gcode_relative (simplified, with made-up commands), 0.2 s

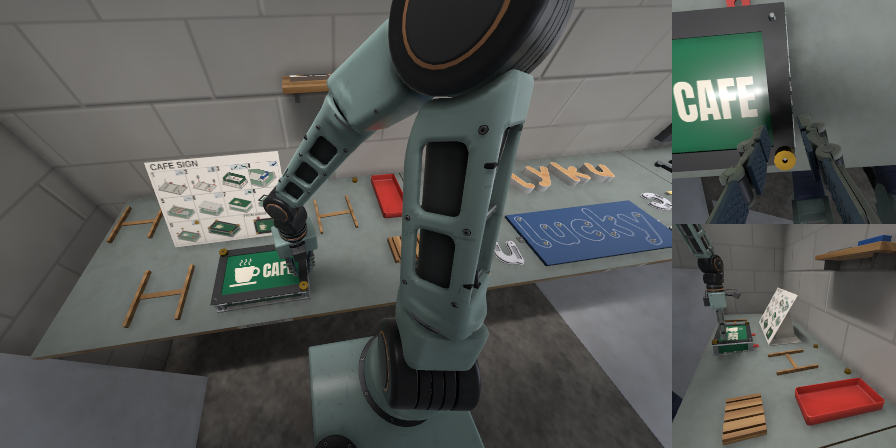R 326 174 106, 3 0 -100, 19 -98 0, 33. Base. Head -8 50. Camera -5 124 690, 63 -9 -77, -15 -99 0

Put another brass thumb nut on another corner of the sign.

G91 G1 X48.8 Y-2.5 Z3.0 A0.4 B-2.8 C2.2 S41.5
